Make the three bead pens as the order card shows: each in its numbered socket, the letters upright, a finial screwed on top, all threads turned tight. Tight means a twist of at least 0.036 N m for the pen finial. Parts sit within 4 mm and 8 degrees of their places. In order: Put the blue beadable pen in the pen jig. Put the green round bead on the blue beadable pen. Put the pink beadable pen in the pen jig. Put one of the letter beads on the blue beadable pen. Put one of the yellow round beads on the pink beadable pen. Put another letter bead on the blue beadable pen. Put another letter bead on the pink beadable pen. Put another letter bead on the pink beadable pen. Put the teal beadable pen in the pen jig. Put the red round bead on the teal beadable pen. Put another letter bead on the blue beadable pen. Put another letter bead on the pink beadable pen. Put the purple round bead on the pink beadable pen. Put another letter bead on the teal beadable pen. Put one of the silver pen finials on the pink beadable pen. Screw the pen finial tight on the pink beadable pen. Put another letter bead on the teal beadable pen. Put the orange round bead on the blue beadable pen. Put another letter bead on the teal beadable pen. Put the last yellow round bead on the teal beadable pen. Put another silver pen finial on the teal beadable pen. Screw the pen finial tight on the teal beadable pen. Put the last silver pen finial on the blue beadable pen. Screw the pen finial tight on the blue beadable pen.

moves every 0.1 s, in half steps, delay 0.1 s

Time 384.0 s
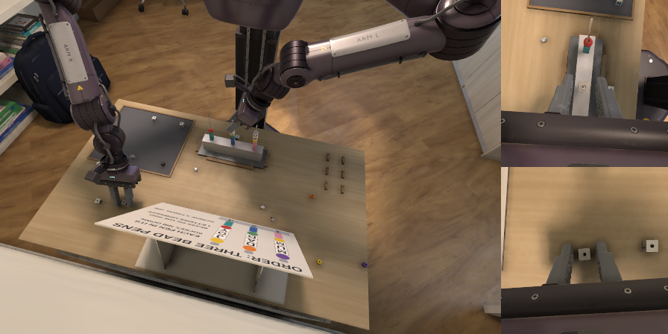C559 R413678319495587451400500509028e393568408 L494641371451586510520501598029e597550357

hold
hold
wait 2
R502490502 L502490502
R504478503 L502478502500498500500
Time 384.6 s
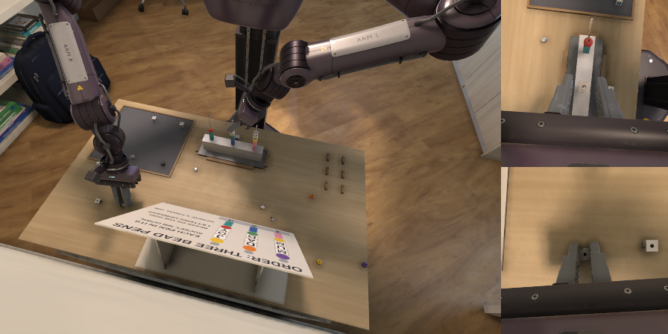C559 R413678319495587451400500509013e393568408 L494641371451586510520501598029e597550357

R515464508 L506464497500496500500
R530454514 L513456488500492500500e515472510
R552450525 L529462474500484500500
R571450533 L545478458500474500500
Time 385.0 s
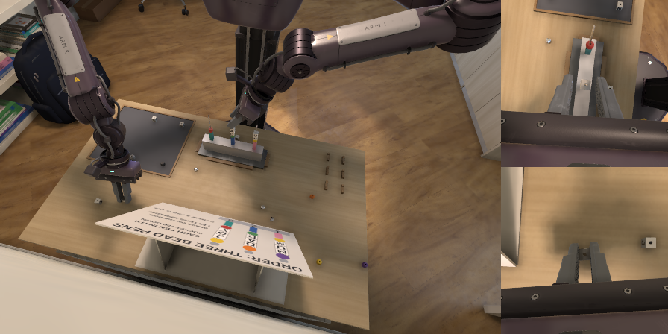C559 R417671320495587450400500510013e391565410 L495634369450586508517500599029e599546358

R584452539 L559498440500464500500
R590456543e503488490 L571516428500456500500
R593460544500498500500e512492480 L576526421500454500500
R593460544500494500500 L578528421500452500500
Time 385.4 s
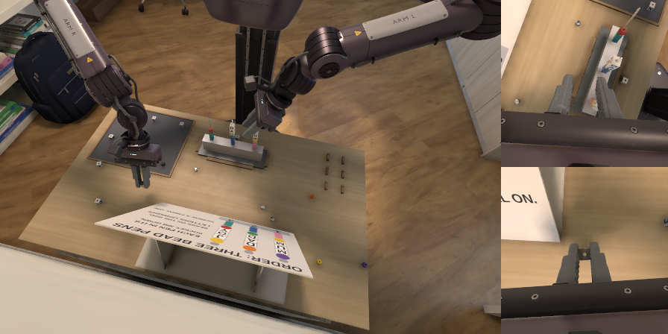C559 R434660329495587450400500510013e390562410 L508633357450586495491500600029e612546368

R591460545500486500500 L578528421500452500500
R593460544500474500500 L578526421500452500500e527504533
R595460544500460500500 L578526421500452498500
R595460544500448500500 L578524421498452498500
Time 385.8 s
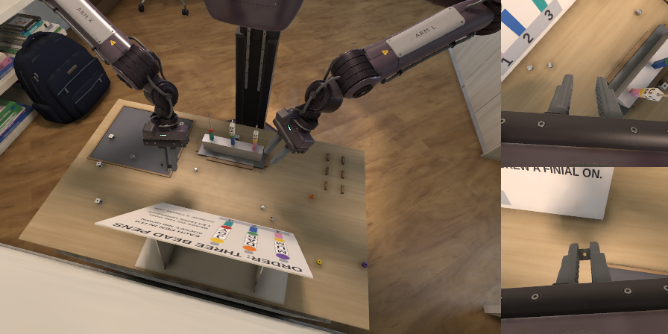C559 R455651338501586450400500498013e392560407 L525639339455586478456499590029e622548377

R595462544502440500500 L581526423498452500500
R595460546500438500500 L581526423500452500500
R593460546500438500500e515476476 L579526423500452500500
R593460546500438498500 L579524423498452498500
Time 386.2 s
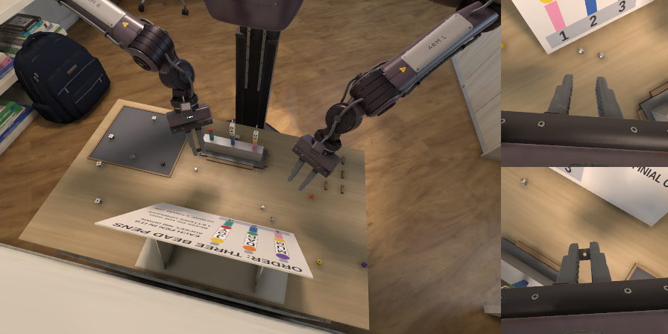C559 R476643348521587455410499456013e393557404 L543646321466587463426500567029e625550381

R593462548502438500500 L581526425500452498500
R591462550502438500500 L581526425500452500500e483506478
R587464547500440498500 L581526427498452500500e480504474
R580468544500444498500 L579524427498452498500
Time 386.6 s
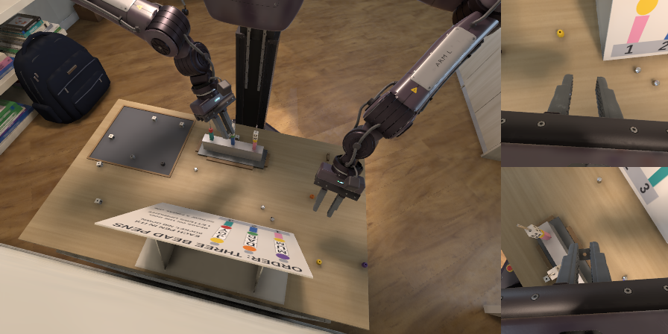C559 R497634358540587470441500420013e399552397 L562652304482587454407500536029e623552379

R566480538500454500500 L579524429500452498500
R546492528500466500500 L581524429500452498500
R524500517500482500500 L577524429500454500500
R509504509500494498500 L570526436500458500500
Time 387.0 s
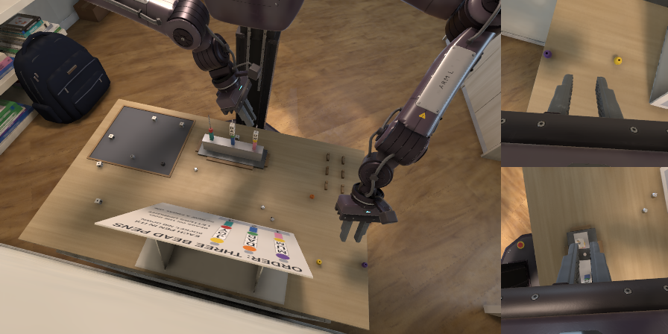C559 R511630366548587486472499404013e407550389 L580658287500587450400500500029e617555373

R501504506500498498500 L558528450500466498500
R498502502 L542528466498474498500
L522524483498486498500
L509518495500494498500
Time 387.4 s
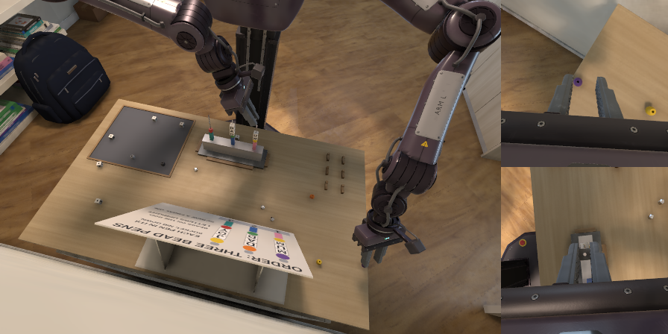C559 R513631367549586487476500403013e408551389 L593665275513587452404500473029e609560366

L502508500500498500500
hold
hold
hold
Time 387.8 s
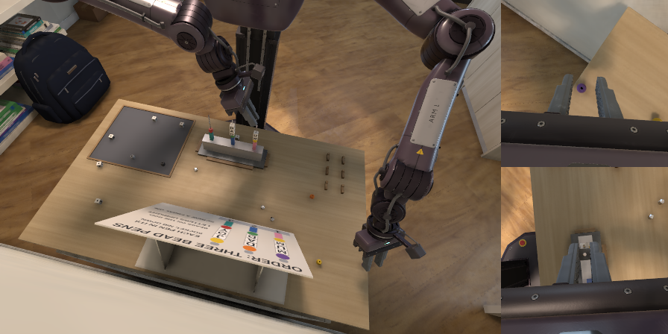C559 R513631367549586487475500403013e408551389 L594668274515587452404500470029e606562365

hold
hold
R496500503 L496496503
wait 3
R500498502500498500500
R502498502
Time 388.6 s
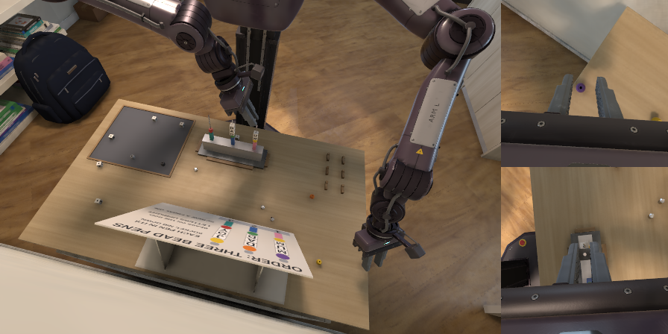C559 R512631367549586487475500403013e408551389 L594668274515587452404500471029e606562365

R506498501500496500500
R508500501500494500500
R508500501500494500500
R508502501500496500500
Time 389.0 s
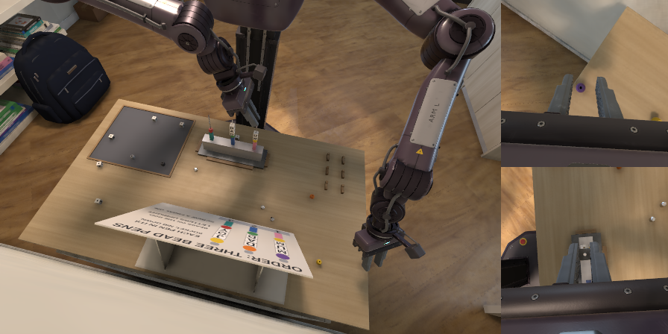C559 R514631367549587489479500402013e409551388 L594668274515587452404500471029e606562365

R508502501500496500500
R504506503
R501508504
R498506502
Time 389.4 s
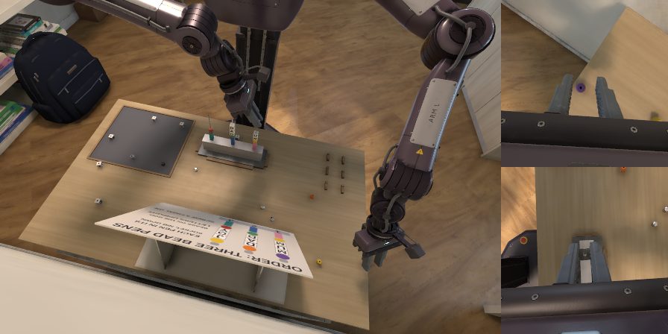C559 R516632367549587491481500402013e411551387 L594668274515587452404500471029e606562365

R498504502
hold
hold
hold
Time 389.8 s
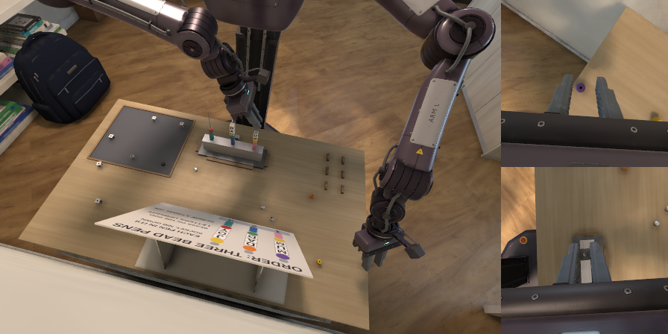C559 R516634367549587491481500402013e411552387 L594668274515587452404500471029e606562365

R498504502 L501504504
R498512502 L501512504
R500522502 L501522504
R500528502 L503528504
R498528502 L503530504e476518487
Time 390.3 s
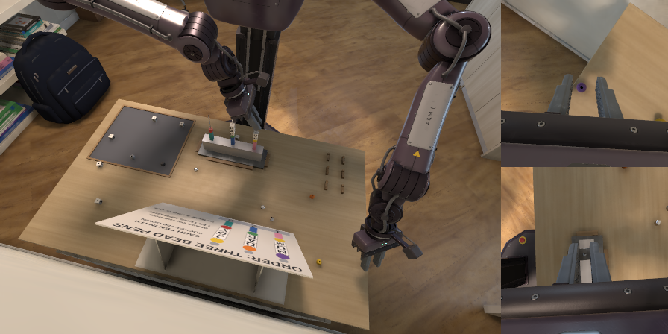C559 R516636367549587491481500402013e412554386 L595671274515587452404500470029e605564364

R496520503500500500515 L501526504
R498510502 L498516502
L499508504
hold
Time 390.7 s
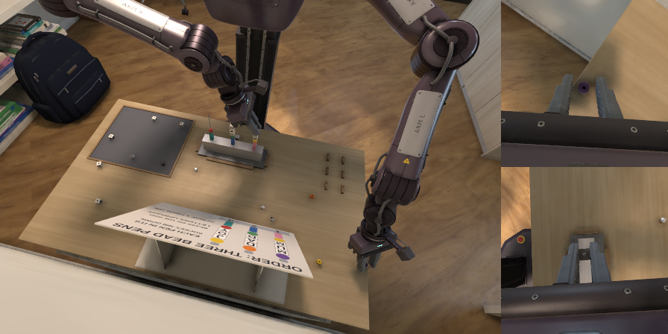C559 R516641366549587491481500402013e412556386 L595677274515587452404500471029e602567363

hold
R498500502 L498498502500498500472
hold
hold
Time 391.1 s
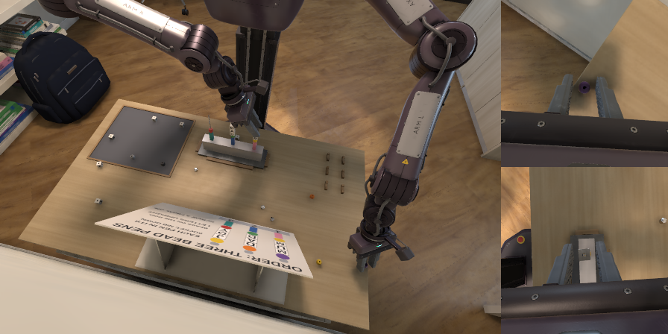C559 R516641367549587491481500402028e412556386 L595677275515587453405500470029e602567363

hold
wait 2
L500498502
hold
hold
